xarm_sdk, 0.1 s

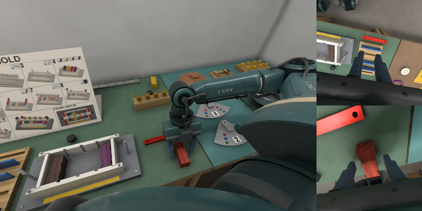R 249 -232 29, -29 9 -95, -32 -95 1, 60. L 327 309 243, 1 0 -100, 27 96 0, 24. Base. Camera 99 -44 464, 61 -39 -69, -53 -85 0
right.set_servo_cartesian([249.2, -231.9, 29.3, 179.5, 17.8, -19.0])
right.set_gripper_position(463)
left.set_servo_cartesian([326.7, 309.2, 242.8, 180.0, 0.4, 164.4])
left.set_gripper_position(183)
base.move(0.0, 0.0, 0.0)

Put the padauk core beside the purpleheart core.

right.set_servo_cartesian([249.4, -232.0, 29.4, 179.5, 17.8, -19.0])
right.set_gripper_position(153)
left.set_servo_cartesian([326.7, 309.2, 242.6, 180.0, 0.4, 164.4])
base.move(-0.1, 0.2, 0.0)
